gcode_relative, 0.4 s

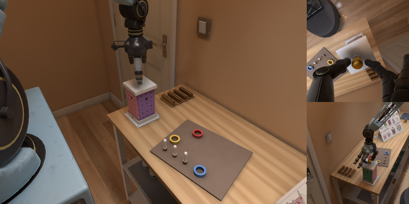R 567 398 1055, 0 0 -100, 50 86 0, 39, tips 0 -32 176, 30 125 157, 0 30 178, -30 125 157. Base. Camera 158 -308 1474, 46 68 -57, 81 -58 -3

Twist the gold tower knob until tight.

G91 G1 X-0.9 Y-1.7 Z0.3 A-0.1 B-0.1 C41.4 S39.3
